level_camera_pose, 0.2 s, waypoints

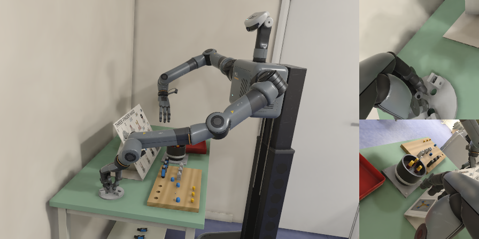R -47 507 1711, 1 100 -1, 14 -1 -99, 96, tips 17 -22 117, 30 115 118, 6 116 119, -19 116 116. L -236 644 1090, 0 100 0, 90 0 -43, 7, tips 16 -35 123, 25 -59 125, 6 -59 124, -13 -40 59. Base. Camera 679, 2 29 96, 100 -8 0
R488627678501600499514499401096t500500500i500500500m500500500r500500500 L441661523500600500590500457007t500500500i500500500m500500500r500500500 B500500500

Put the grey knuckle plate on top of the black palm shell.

Rt500499500m500501500 L442654524500600500590500456000t504474489i499513495m500513494r500499498
